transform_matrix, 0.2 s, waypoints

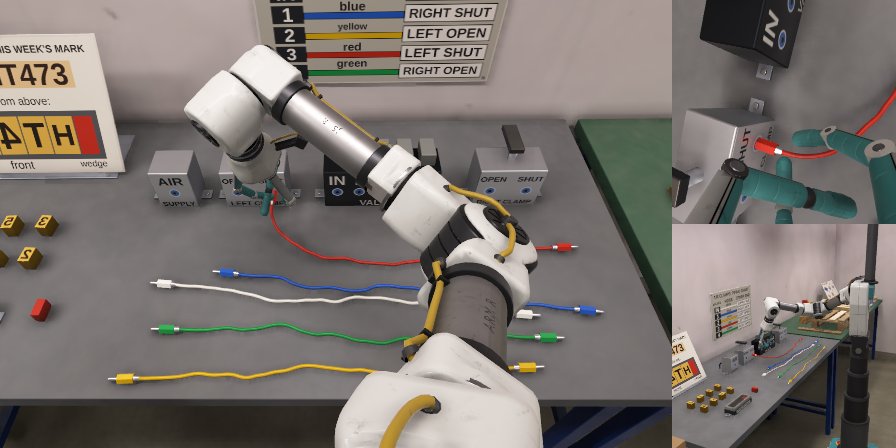R 647 -151 949, 36 -16 -92, -84 39 -39, 43, tips 0 53 154, 14 7 200, -14 8 200. Base. Camera 40 -193 1594, 62 -7 -78, -13 -99 -2
matrix: -0.420 -0.835 0.356 0.647 -0.908 0.389 -0.156 -0.151 -0.008 -0.388 -0.921 0.949; gripper: 0.043; thumb: 0.000 0.053 0.154; index: 0.014 0.007 0.200; middle: -0.014 0.008 0.200
base: 0.000 0.000 0.000

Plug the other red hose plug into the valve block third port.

matrix: -0.599 -0.739 0.308 0.626 -0.801 0.551 -0.236 -0.205 0.004 -0.388 -0.922 0.954; gripper: 0.044; thumb: 0.000 0.053 0.155
